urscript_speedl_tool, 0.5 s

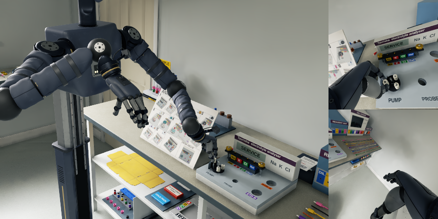R -93 435 971, 0 100 0, 82 0 -57, 96, tips 15 -12 123, 21 106 124, 4 106 125, -13 107 122, -28 104 102. L 243 784 1325, 25 96 -14, -51 1 -86, 2, tips 17 -36 124, 16 -61 126, 7 -45 62, -10 -43 56, -22 -42 51. Base. Camera 894, 1 39 92, 100 -3 0

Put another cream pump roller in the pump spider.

speedl(in_tool([0.000, 0.000, 0.000, 0.00, 0.00, 0.00]), a=5) # right
rq_move(0) # right
set_thumb([0.000, 0.000, 0.000]) # right
set_index([0.000, 0.000, 0.000]) # right
set_middle([0.000, 0.000, 0.000]) # right
set_ring([0.000, 0.000, 0.000]) # right
set_little([0.000, 0.000, 0.000]) # right
speedl(in_tool([-0.004, 0.004, 0.019, 0.03, -0.01, 0.01]), a=5) # left
rq_move(254) # left
set_thumb([0.000, 0.000, 0.000]) # left
set_index([0.000, 0.000, 0.000]) # left
set_middle([0.000, 0.000, 0.000]) # left
set_ring([0.000, 0.000, 0.000]) # left
set_little([0.000, 0.000, 0.000]) # left
set_base([0.000, 0.000, 0.000])
